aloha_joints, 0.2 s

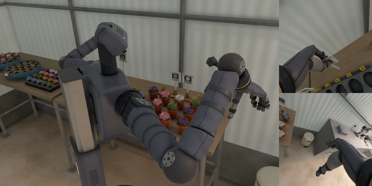R joints 61 100 -17 113 101 -93 20, 364 -450 389, 0 0 -100, 100 0 0, 96, tips 15 -12 123, 21 106 124, 4 106 125, -13 107 122, -28 104 102. L joints 107 115 -83 116 72 -78 30, 347 597 253, 6 4 -100, -85 -52 -8, 0, tips 15 -41 124, 24 -53 126, 6 -54 125, -10 -42 56, -22 -41 52. Torso joints 646. Base. Camera -246 -939 875, 36 79 -49, 89 -44 -6
[1.871, 2.003, -1.445, 2.019, 1.255, -1.363, 0.532, 0.00, 0.015, -0.041, 0.124, 0.024, -0.053, 0.126, 0.006, -0.054, 0.125, -0.010, -0.042, 0.056, -0.022, -0.041, 0.052, 1.069, 1.746, -0.302, 1.971, 1.768, -1.624, 0.343, 1.00, 0.015, -0.012, 0.123, 0.021, 0.106, 0.124, 0.004, 0.106, 0.125, -0.013, 0.107, 0.122, -0.028, 0.104, 0.102, 0.646, 0.000, 0.000, 0.000]

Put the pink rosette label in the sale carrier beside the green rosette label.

[1.894, 2.069, -1.438, 1.923, 1.300, -1.348, 0.361, 0.00, 0.017, -0.057, 0.118, 0.022, -0.045, 0.122, 0.005, -0.047, 0.121, -0.010, -0.042, 0.056, -0.021, -0.041, 0.052, 1.085, 1.750, -0.323, 1.975, 1.768, -1.619, 0.343, 1.00, 0.015, -0.012, 0.123, 0.021, 0.106, 0.124, 0.004, 0.106, 0.125, -0.013, 0.107, 0.122, -0.028, 0.104, 0.102, 0.649, 0.000, 0.000, 0.000]
